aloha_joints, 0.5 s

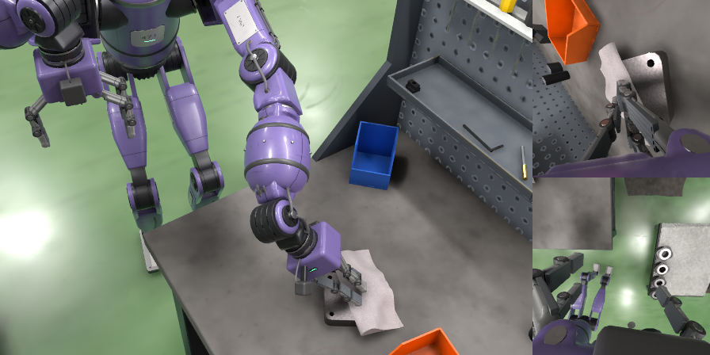R joints 151 76 -90 89 -64 104 -133, 591 -194 348, 0 0 -100, 0 -100 0, 128. L joints 121 29 -109 30 76 -76 -171, 867 228 45, 29 60 -74, -32 -67 -67, 2. Torso joints 328. Camera 1403 -160 1041, -64 23 -73, 34 94 0
[2.120, 0.511, -1.904, 0.525, 1.333, -1.331, -2.982, 0.02, 2.634, 1.320, -1.571, 1.559, -1.110, 1.814, -2.319, 1.00, 0.328]

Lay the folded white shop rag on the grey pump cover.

[2.143, 0.569, -1.911, 0.677, 1.308, -1.316, -2.934, 0.04, 2.634, 1.319, -1.571, 1.558, -1.110, 1.814, -2.319, 1.00, 0.328]
